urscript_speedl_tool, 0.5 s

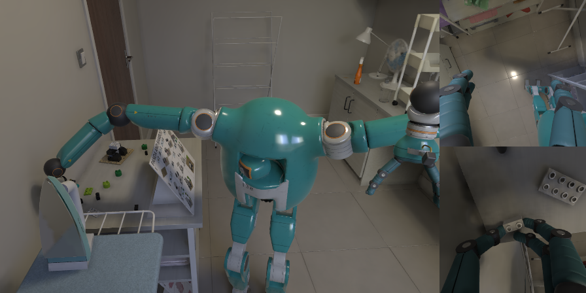R -618 838 917, -6 100 0, 99 6 -11, 17, tips 0 -18 144, 12 23 147, -12 8 142. L 441 466 578, -6 98 -21, -96 0 29, 126, tips 0 75 145, 12 -74 147, -12 -74 147. Base. Camera 1618, 0 49 87, 100 1 0

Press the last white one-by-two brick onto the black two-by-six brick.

speedl(in_tool([0.083, 0.038, -0.197, -0.01, 0.01, 0.04]), a=5) # right
rq_move(252) # right
set_thumb([0.000, 0.000, 0.000]) # right
set_index([0.000, 0.000, 0.000]) # right
set_middle([0.000, 0.000, 0.000]) # right
speedl(in_tool([0.000, 0.000, 0.000, 0.00, 0.00, 0.00]), a=5) # left
rq_move(0) # left
set_thumb([0.000, 0.000, 0.000]) # left
set_index([0.000, 0.000, 0.000]) # left
set_middle([0.000, 0.000, 0.000]) # left
set_base([0.000, 0.000, 0.000])
